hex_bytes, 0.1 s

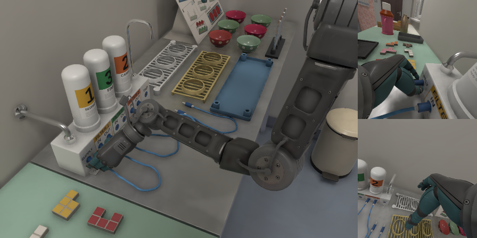R 28 331 964, -9 100 -1, -77 -7 63, 96, tips 15 -12 123, 21 106 124, 4 106 125, -13 107 122. L -247 681 608, -68 70 22, 31 0 95, 12, tips 14 -27 124, 15 -66 125, 7 -44 67, -10 -40 62. Base. Camera 737, 0 65 76, 100 0 0

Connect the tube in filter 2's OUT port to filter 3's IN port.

80080080080080080000080080080080080080080080080080080080081C8087A7800800800E378008008008008008007FA7F7818800800800800800800
